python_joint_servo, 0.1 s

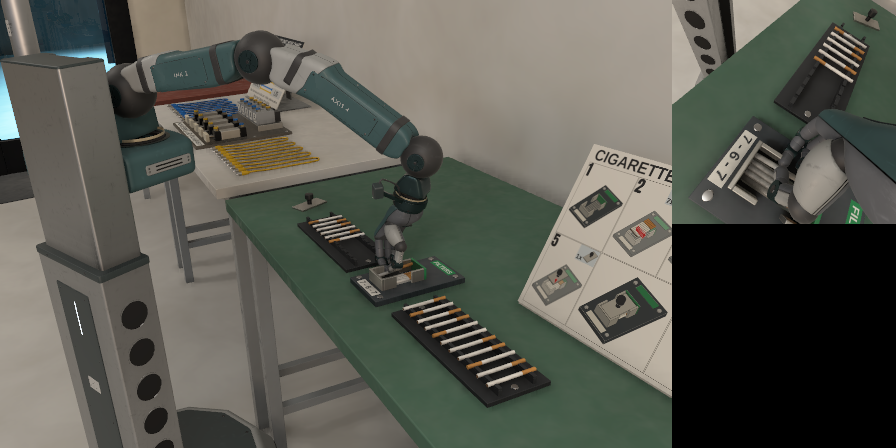R joints 73 72 53 71 -132, 196 -579 18, -38 -29 -88, 38 82 -44, 0, tips 18 37 106, 19 53 108, 6 44 69. Torso joints 744. Base. Camera -686 -1253 590, 68 62 -38, 66 -75 -6
arm.servo_j([1.282, 1.249, 0.928, 1.238, -2.296])
arm.gripper.move(0.000)
arm.move_thumb(0.018, 0.037, 0.106)
arm.move_index(0.019, 0.053, 0.108)
arm.move_middle(0.006, 0.044, 0.069)
torso.move(0.744)
base.move(0.000, 0.000, 0.000)

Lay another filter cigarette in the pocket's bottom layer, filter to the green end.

arm.servo_j([1.282, 1.250, 0.930, 1.235, -2.296])
